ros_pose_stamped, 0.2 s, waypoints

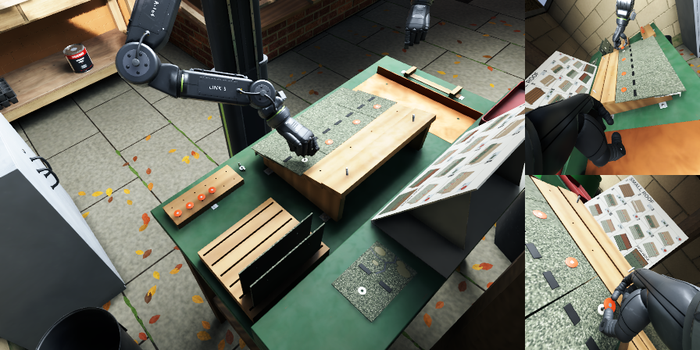R 440 -195 933, 18 -2 -98, 94 30 17, 8, tips 15 24 91, 15 52 92, 5 38 55, -8 35 49, -18 34 45. L 388 303 1020, 0 0 -100, -51 86 0, 7, tips 15 -25 91, 15 -54 92, 5 -37 62, -8 -33 55, -18 -32 50. Base. Camera 899 -661 1625, -53 37 -76, 64 76 -8
right_pose: {position: {x: 0.4403, y: -0.1948, z: 0.9328}, orientation: {x: 0.588, y: 0.803, z: 0.046, w: 0.079}}
right_gripper: {position: 0.0082}
right_thumb: {thumb_x: 0.0149, thumb_y: 0.0241, thumb_z: 0.0908}
right_index: {index_x: 0.0148, index_y: 0.0521, index_z: 0.0918}
right_middle: {middle_x: 0.0053, middle_y: 0.0376, middle_z: 0.0549}
right_ring: {ring_x: -0.0081, ring_y: 0.0345, ring_z: 0.0494}
right_little: {little_x: -0.0180, little_y: 0.0342, little_z: 0.0447}
left_pose: {position: {x: 0.3878, y: 0.3025, z: 1.0200}, orientation: {x: 0.264, y: -0.964, z: -0.001, w: 0.000}}
left_gripper: {position: 0.0072}
left_thumb: {thumb_x: 0.0151, thumb_y: -0.0255, thumb_z: 0.0909}
left_index: {index_x: 0.0147, index_y: -0.0539, index_z: 0.0922}
left_middle: {middle_x: 0.0051, middle_y: -0.0367, middle_z: 0.0619}
left_ring: {ring_x: -0.0083, ring_y: -0.0334, ring_z: 0.0551}
left_little: {little_x: -0.0175, little_y: -0.0325, little_z: 0.0499}
base: {forward: 0.0000, left: 0.0000, turn_left: 0.000}

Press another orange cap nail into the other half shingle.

right_pose: {position: {x: 0.4408, y: -0.1952, z: 0.9293}, orientation: {x: 0.588, y: 0.803, z: 0.046, w: 0.079}}
right_gripper: {position: 0.0000}
right_thumb: {thumb_x: 0.0144, thumb_y: 0.0270, thumb_z: 0.0894}
right_index: {index_x: 0.0152, index_y: 0.0484, index_z: 0.0903}
right_middle: {middle_x: 0.0053, middle_y: 0.0366, middle_z: 0.0557}
right_ring: {ring_x: -0.0082, ring_y: 0.0337, ring_z: 0.0500}
right_little: {little_x: -0.0175, little_y: 0.0333, little_z: 0.0446}
left_pose: {position: {x: 0.3879, y: 0.3027, z: 1.0201}, orientation: {x: 0.269, y: -0.963, z: 0.005, w: 0.005}}
left_gripper: {position: 0.0073}
left_thumb: {thumb_x: 0.0151, thumb_y: -0.0248, thumb_z: 0.0909}
left_index: {index_x: 0.0147, index_y: -0.0538, index_z: 0.0921}
left_middle: {middle_x: 0.0051, middle_y: -0.0363, middle_z: 0.0616}
left_ring: {ring_x: -0.0083, ring_y: -0.0335, ring_z: 0.0551}
left_little: {little_x: -0.0173, little_y: -0.0324, little_z: 0.0498}
base: {forward: -0.0001, left: -0.0001, turn_left: 0.000}
